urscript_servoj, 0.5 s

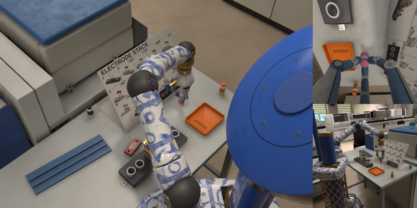R joints 64 54 -58 84 47 68 -47, -16 -528 971, 0 -1 -100, 15 -99 1, 16, tips 0 -17 146, 14 8 146, -13 8 146. Torso joints 576. Base. Camera 173 466 2111, -5 -64 -77, -100 8 0
servoj([1.1124, 0.9365, -1.0058, 1.4724, 0.8246, 1.1825, -0.8264])
rq_move(226)
set_thumb([0.000, -0.017, 0.146])
set_index([0.014, 0.008, 0.146])
set_middle([-0.013, 0.008, 0.146])
set_torso([0.576])
set_base([0.000, 0.000, 0.0000])

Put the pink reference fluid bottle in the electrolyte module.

servoj([0.8880, 0.8711, -1.2531, 1.6659, 0.8626, 1.2644, -0.1859])
rq_move(254)
set_thumb([0.000, -0.009, 0.142])
set_index([0.005, 0.003, 0.142])
set_middle([-0.003, 0.002, 0.141])
set_base([0.000, 0.000, -0.0001])
